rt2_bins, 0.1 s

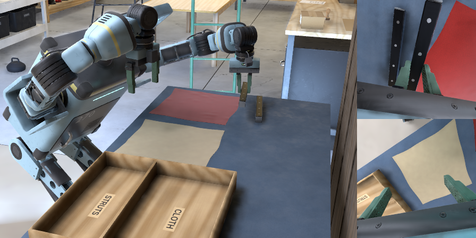R 459 -118 1017, 0 0 -100, 0 100 0, 110. L 594 335 890, 5 1 -100, -92 -38 -5, 25. Base. Camera 1297 -1199 1497, -50 77 -40, 83 55 1

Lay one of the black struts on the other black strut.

0 128 128 128 128 128 128 0 126 133 128 127 130 129 217 128 128 128
